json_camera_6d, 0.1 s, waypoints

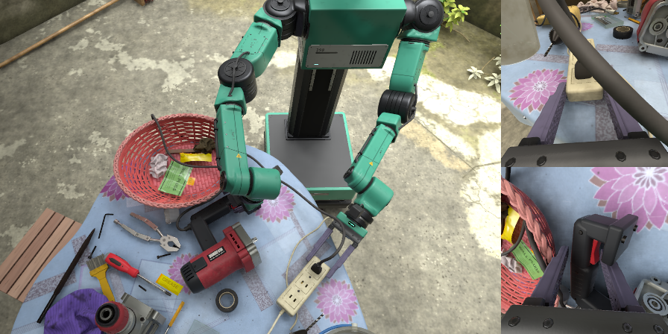R -49 90 992, -33 24 91, 50 87 -5, 47. L 174 245 920, -63 77 -6, -74 -58 34, 51. Camera 936, 0 -51 -86
{"right": {"position": [-0.049, 0.090, 0.992], "rotation": [0.801, -0.437, 0.410, 0.497, 0.867, -0.047], "gripper": 0.047}, "left": {"position": [0.174, 0.245, 0.920], "rotation": [-0.230, -0.263, -0.937, -0.740, -0.578, 0.344], "gripper": 0.051}}

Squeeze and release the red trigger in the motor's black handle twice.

{"right": {"position": [-0.049, 0.095, 0.991], "rotation": [0.798, -0.436, 0.416, 0.507, 0.859, -0.073], "gripper": 0.039}, "left": {"position": [0.174, 0.247, 0.920], "rotation": [-0.235, -0.265, -0.935, -0.737, -0.579, 0.349], "gripper": 0.041}}
